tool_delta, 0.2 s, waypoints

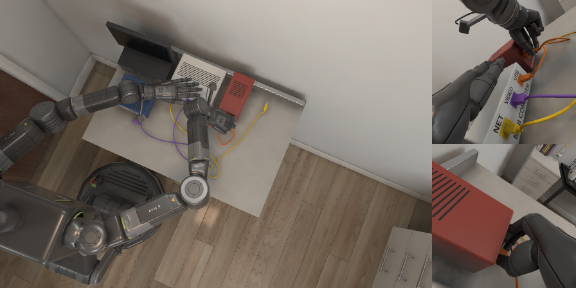R 38 1315 294, 4 99 15, 91 2 -41, 10, tips 15 33 124, 22 58 125, 5 58 124, -10 43 56, -22 42 51. L -150 1295 387, 41 91 13, -91 42 -7, 29, tips 55 -104 75, 26 -143 97, 4 -153 102, -18 -145 97, -40 -123 85. Base. Camera 1363, 0 99 15, 100 0 0

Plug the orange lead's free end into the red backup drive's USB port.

R494499500500501503490t512543476i497476489m500481489r500500500l500500500 L499500501500500500501t500500500i500500500m500499500r500500500
